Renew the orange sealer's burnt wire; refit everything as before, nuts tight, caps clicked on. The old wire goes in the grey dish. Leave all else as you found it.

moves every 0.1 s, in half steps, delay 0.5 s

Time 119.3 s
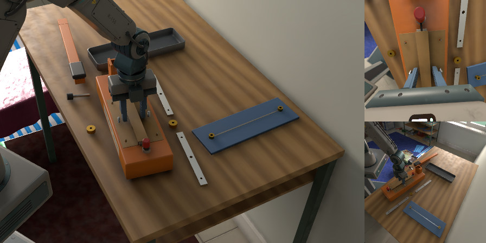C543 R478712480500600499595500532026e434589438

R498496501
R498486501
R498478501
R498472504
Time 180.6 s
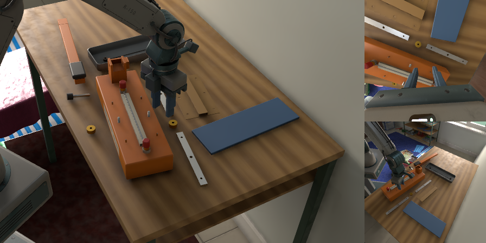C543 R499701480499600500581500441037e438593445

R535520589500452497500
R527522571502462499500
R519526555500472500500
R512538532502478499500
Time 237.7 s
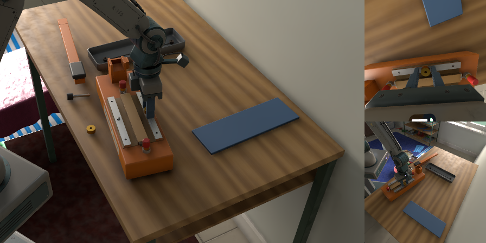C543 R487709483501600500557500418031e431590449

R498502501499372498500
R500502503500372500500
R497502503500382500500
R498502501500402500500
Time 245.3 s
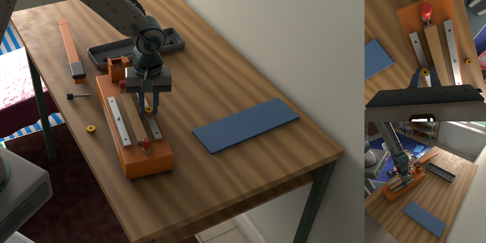C543 R487710483500600500400500501021e424591463

hold
hold
hold
R498502501497496500514
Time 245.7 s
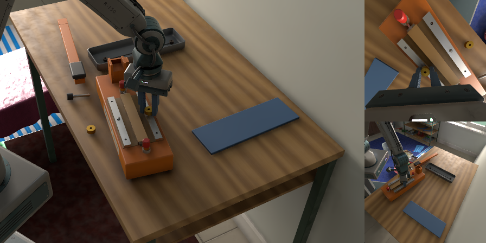C543 R487710483500600501401500516021e423592465

hold
R498500501500498500500
hold
hold
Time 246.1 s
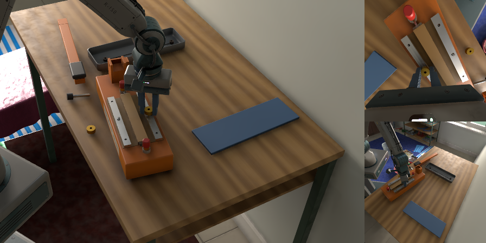C543 R487710483500600501401500514022e423591464

R497502503
hold
hold
hold
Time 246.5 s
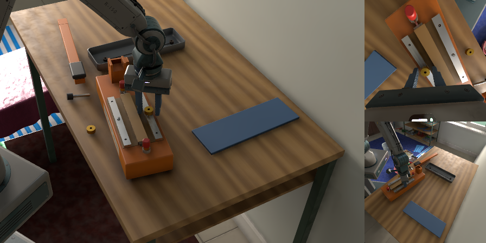C543 R487710483500600500401500513035e423591464

R498492501
R498480501500498500500
R498468501500488500500
R497462503499472498500
R486466502499450498500
R474472501500430500500
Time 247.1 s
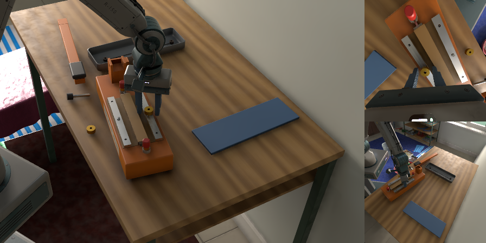C543 R487710483500600500401500512035e423591464

R456490498498416501500
R443504499498408501500
R439512500498404501500
R442514500498402501500
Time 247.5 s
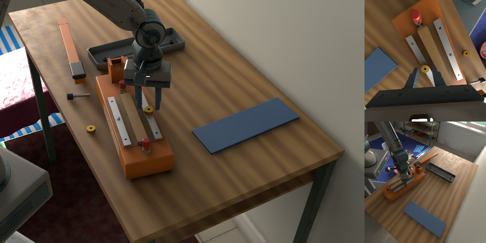C543 R487703483500600500400500499035e419588460

R445514497498402501500
R446514499500402500500
R445512500500402500500
R445512500500402500500
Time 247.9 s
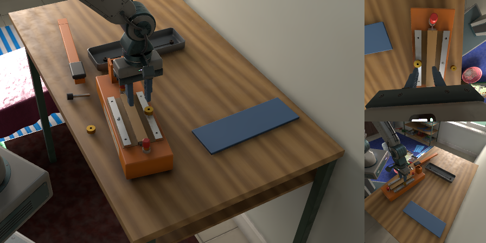C543 R478701483500600500418500443035e415585453

R443512499498402501500
R443514499498402501500
R442516500500402500500
R445520500500404500500
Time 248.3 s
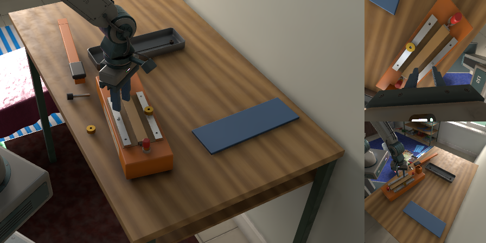C543 R467703482500600500473500404035e412583449

R457532500500412500500
R474542501500424500500
R489546502498442501500
R498540501498460501500
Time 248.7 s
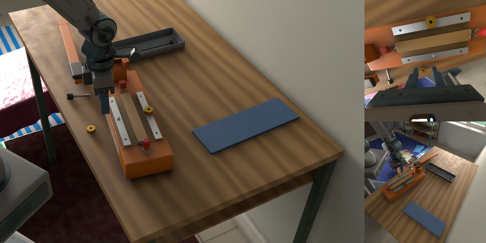C543 R455706482500600499548500412035e408581446

R503534503500480500500
R504524502500492500500
R503514503
hold
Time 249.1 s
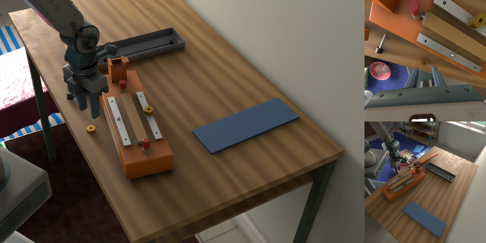C543 R448712481500600500584499446035e411582448

hold
R496502501
hold
hold
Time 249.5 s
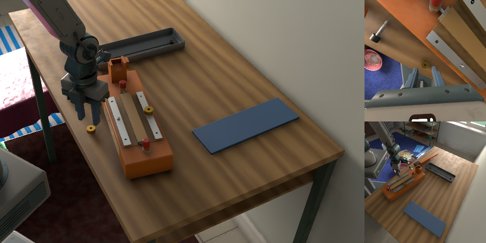C543 R449718481500600499591500458035e415584451

hold
hold
hold
hold
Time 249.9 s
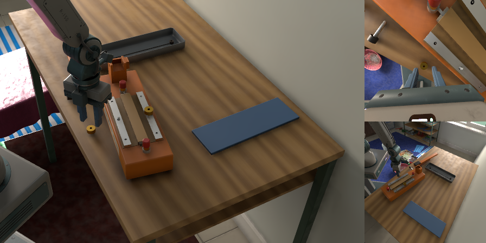C543 R449718481500600499591500458035e415584451

hold
R500504506
hold
hold
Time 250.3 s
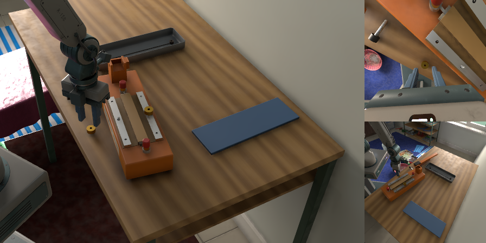C543 R449718481500600499591500458035e415584451

hold
R497512503500502500500
R495522504
R497534503500502500500
